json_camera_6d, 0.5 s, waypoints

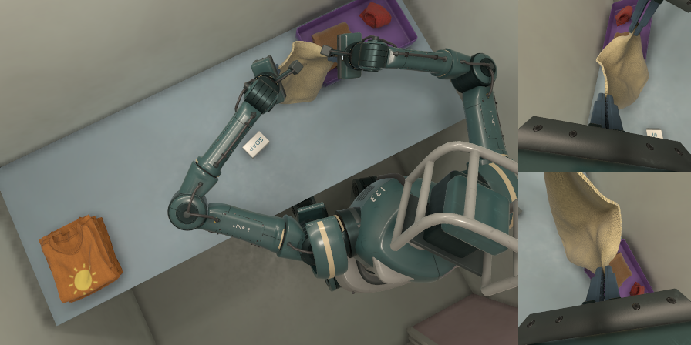R 208 -331 1072, -28 -28 92, -8 -95 -32, 4. L 43 -276 1016, 19 -51 84, 38 83 42, 3. Base. Camera 2061, 0 -13 -99
{"right": {"position": [0.208, -0.331, 1.072], "rotation": [-0.957, 0.161, -0.239, -0.080, -0.945, -0.317], "gripper": 0.004}, "left": {"position": [0.043, -0.276, 1.016], "rotation": [0.906, -0.233, -0.353, 0.376, 0.825, 0.421], "gripper": 0.003}, "base": [0.000, 0.000, 0.000]}

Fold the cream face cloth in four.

{"right": {"position": [0.256, -0.340, 1.011], "rotation": [-0.897, 0.406, -0.174, -0.310, -0.859, -0.407], "gripper": 0.000}, "left": {"position": [0.065, -0.252, 0.987], "rotation": [0.906, -0.230, -0.355, 0.376, 0.821, 0.429], "gripper": 0.000}, "base": [0.000, 0.000, 0.000]}
